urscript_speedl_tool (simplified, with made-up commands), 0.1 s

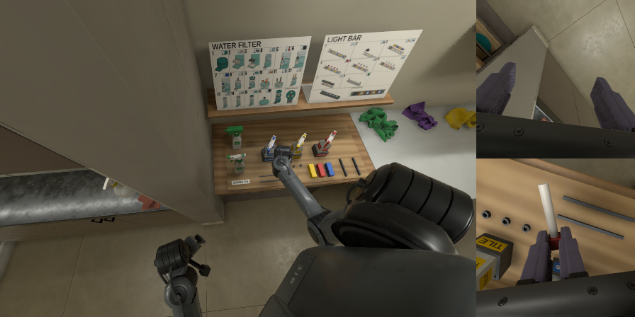R 242 912 368, 19 98 2, -83 17 -53, 15. L -173 739 -35, 0 100 0, -64 0 -77, 94. Base. Head -50 65. Camera 1886, 0 90 43, 100 0 0

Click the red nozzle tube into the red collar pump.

right: speedl(in_tool([0.147, -0.174, -0.118, 0.20, 0.12, -1.28]), a=5)
right: rq_move(255)
left: speedl(in_tool([0.000, 0.000, 0.000, 0.00, 0.00, 0.00]), a=5)
left: rq_move(0)
set_base([0.000, 0.000, 0.00])
set_head([0.00, 0.00])
